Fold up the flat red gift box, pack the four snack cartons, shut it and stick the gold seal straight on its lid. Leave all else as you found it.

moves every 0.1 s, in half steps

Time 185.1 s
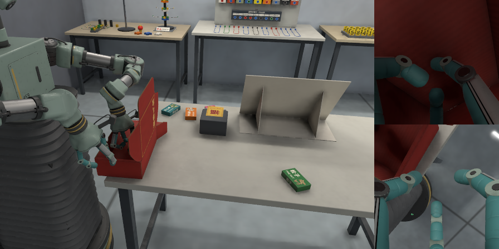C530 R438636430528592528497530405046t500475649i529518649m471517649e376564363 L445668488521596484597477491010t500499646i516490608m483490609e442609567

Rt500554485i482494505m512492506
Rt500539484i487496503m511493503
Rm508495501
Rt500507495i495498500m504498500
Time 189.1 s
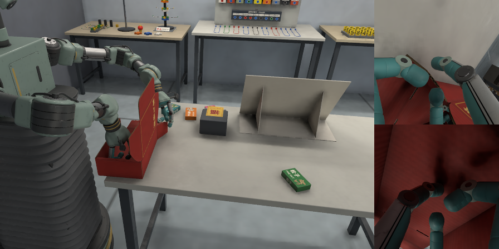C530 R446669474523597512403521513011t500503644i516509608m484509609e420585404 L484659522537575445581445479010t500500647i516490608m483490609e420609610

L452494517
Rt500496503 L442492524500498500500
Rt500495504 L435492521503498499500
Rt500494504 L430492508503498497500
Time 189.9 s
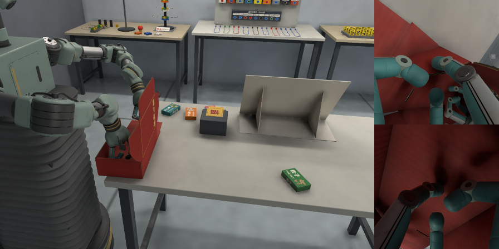C530 R446668474523597512403521513011t500503645i516509608m484509609e420585404 L464658523538575447581445480010t500501647i516490608m483490609e412609618

Rt500492506 L452496448506498496500
Rt500491506 L464494440506498496500t500498499
L477494434506496496500
Rt500490506 L492494432506496496500
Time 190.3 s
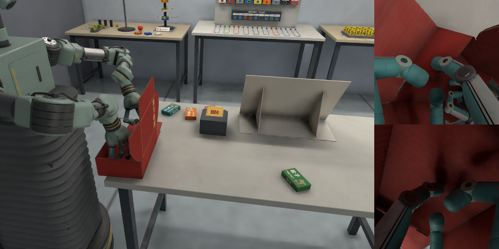C530 R446668474523597512403521513011t500503645i516509608m484509609e420585404 L457657515541576450580443479010t500500646i516490608m483490609e418611612

Rt500489506 L503496430506498496500
L517496433507498494500
Rt500488507 L528498438506498496500
Rt500488507 L540500445
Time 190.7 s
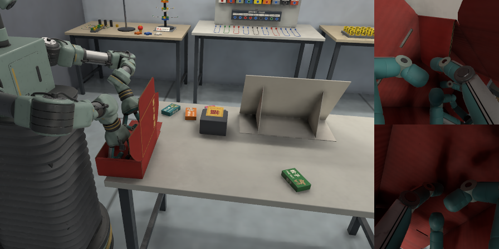C530 R446668474523597512403521513010t500502645i516509608m484509609e420585404 L459657503544577454578442478011t500498646i516490608m483490609e426614600

Rt500487507 L545502454503498497500t500501501
L536504472t500502501
Rt500486507 L516498487501500498500
L487482510502504496500e500482511
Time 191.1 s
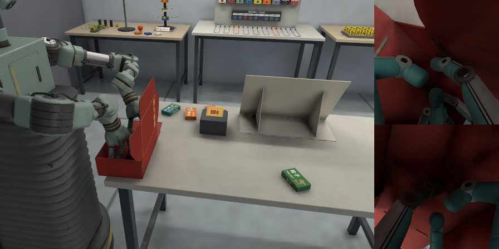C530 R446668474523597512403521513010t500502646i516509608m484509609e420585404 L465657497545577455578441478011t500499646i516490608m483490609e430614593

L465464527505508493500
Rt500485507 L449452539508512492500t500502501
L442448545510518491500
Rt500485507 L443454554516534487500
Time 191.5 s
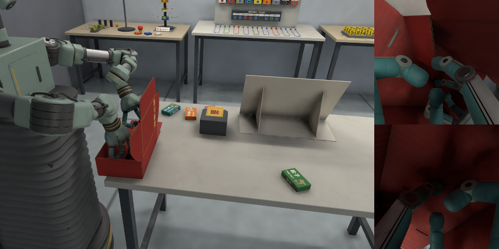C530 R446668474522597512403521513010t500502646i516509608m484509609e420585404 L459652501546576455575439473010t500500647i516490608m483490609e429608599

Rt500485507 L445458564524552484500t500499500
Rt500485507 L447464571529566482500
Rt500484507 L453468567528568484500
L467478547520550489500
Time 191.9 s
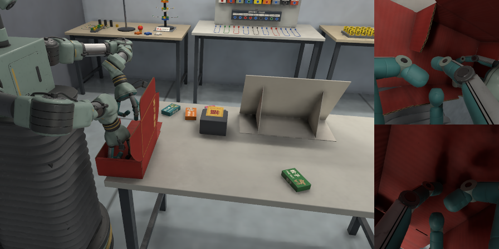C530 R446668474522597512403521513009t500501646i516509608m484509609e420585404 L449644513538579452553439441010t500500647i516490608m483490609e421599611

L484488524
L495496507503510499500
hold
hold
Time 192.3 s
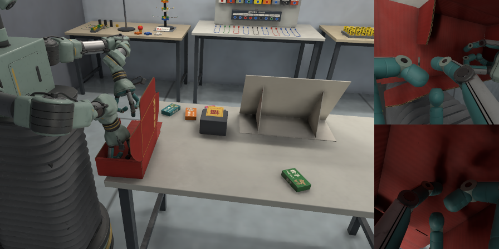C530 R445668474522597512403521513009t500501646i516509608m484509609e420585404 L447643517534580451544440433010t500500647i516490608m483490609e418596615

hold
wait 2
L503500499
hold
hold
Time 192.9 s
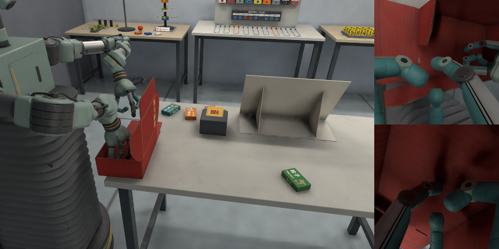C530 R445668474522597512403521513009t500501646i516509608m484509609e420585404 L447643517534580451544440433010t500500647i516490608m483490609e418596615

hold
L482498534506526490500
L463498569512552481500
L448500600514574471500
